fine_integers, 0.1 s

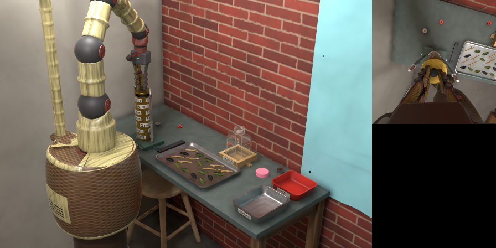R 469 245 1075, 1 0 -100, 22 -98 0, 22. Base. Camera -989 -1632 2046, 61 65 -45, 73 -68 0
46933,24506,107462,31227,3400,83,2170,0,0,0

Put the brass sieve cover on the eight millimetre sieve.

46897,24326,106398,31226,3401,75,1181,-5,14,2
